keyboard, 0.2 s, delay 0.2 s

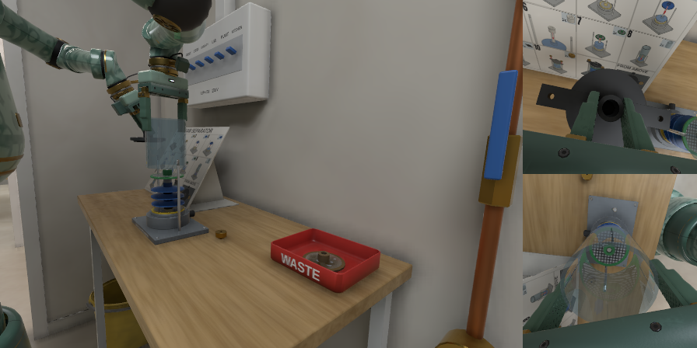R -234 -15 660, 0 100 0, -51 0 -86, 93. L -349 -3 836, 41 85 33, 63 -1 -78, 27. Base. Camera 240, 0 14 99, 100 -3 0

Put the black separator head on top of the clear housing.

R> f16 x10 L> x27
